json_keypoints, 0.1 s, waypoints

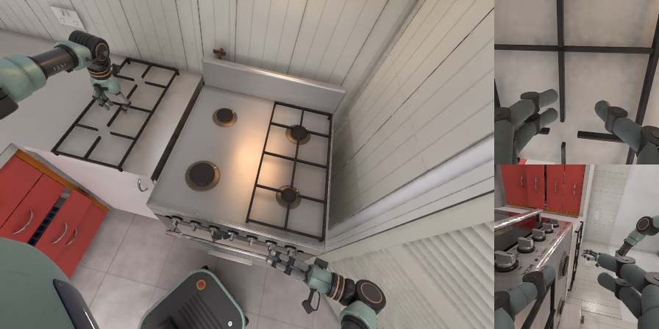R 376 -21 86, -37 92 -14, -24 5 97, 46, tips 0 -32 146, 12 31 146, -12 31 146. L 319 721 83, -9 8 -99, 52 -85 -11, 40, tips 0 29 146, 12 -28 146, -12 -28 146. Camera 238 7 725, 38 31 -87, 73 -68 7
{"right": {"points": [420.3, -131.6, 103.0, 383.6, -23.1, 54.5, 367.9, -19.8, 118.3], "thumb": [0.0, -32.0, 145.6], "index": [11.5, 30.9, 146.3], "middle": [-11.5, 30.9, 146.3]}, "left": {"points": [329.7, 711.3, 202.0, 334.9, 695.7, 79.4, 303.6, 746.3, 86.3], "thumb": [0.0, 28.7, 145.5], "index": [11.5, -28.3, 146.1], "middle": [-11.5, -28.3, 146.1]}}

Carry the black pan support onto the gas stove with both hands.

{"right": {"points": [397.3, -128.4, 84.6, 365.7, -13.6, 48.4, 350.5, -16.5, 112.4], "thumb": [0.0, -31.7, 145.2], "index": [11.5, 31.0, 146.3], "middle": [-11.5, 31.0, 146.3]}, "left": {"points": [307.4, 721.7, 181.0, 308.2, 708.4, 58.0, 275.8, 758.0, 67.0], "thumb": [0.0, 28.9, 146.0], "index": [11.5, -27.8, 146.5], "middle": [-11.5, -27.8, 146.5]}}
